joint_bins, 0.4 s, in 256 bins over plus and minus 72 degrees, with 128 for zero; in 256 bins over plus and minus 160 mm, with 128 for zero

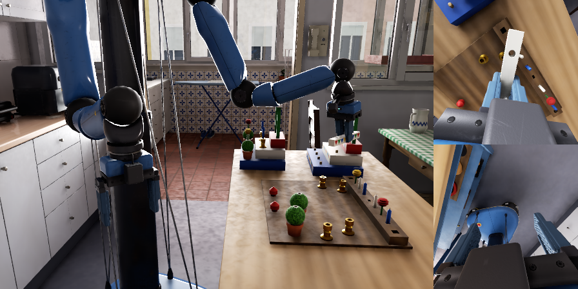R joints 0 8 101 0 -109 0, 480 -216 166, 0 0 -100, 0 -100 0, 94. L joints 37 19 93 -10 -105 57, 450 534 208, 0 20 -98, 99 11 3, 19. Torso joints 830. Base. Camera 1123 -431 495, -80 54 -27, 56 83 0

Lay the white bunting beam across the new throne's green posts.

128 128 128 128 128 128 255 145 132 134 127 123 130 0 128 128 128 128
